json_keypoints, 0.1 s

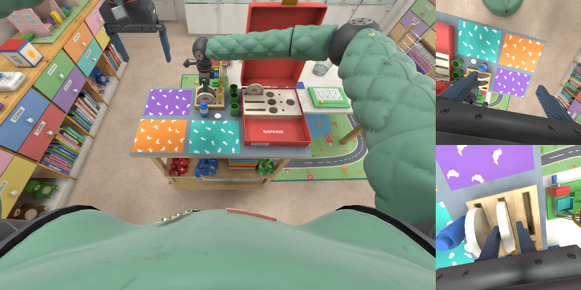R 806 63 836, 0 0 -100, 100 -1 0, 30. L 578 204 1162, 0 0 -100, 0 100 0, 110. Base. Head 0 60. Camera 131 4 1451, 49 0 -87, 0 -100 0
{"right": {"points": [805.5, 63.4, 955.7, 780.7, 63.6, 835.7, 830.6, 63.0, 835.7]}, "left": {"points": [578.2, 203.9, 1282.2, 578.5, 268.7, 1162.1, 578.5, 138.7, 1162.3]}, "base": [0.0, 0.0, 0.000], "head": [0.000, 1.051]}

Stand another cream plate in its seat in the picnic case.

{"right": {"points": [805.5, 63.1, 955.2, 783.2, 63.3, 835.2, 828.2, 62.8, 835.3]}, "left": {"points": [578.3, 203.7, 1282.2, 578.5, 268.6, 1162.2, 578.6, 138.6, 1162.3]}}
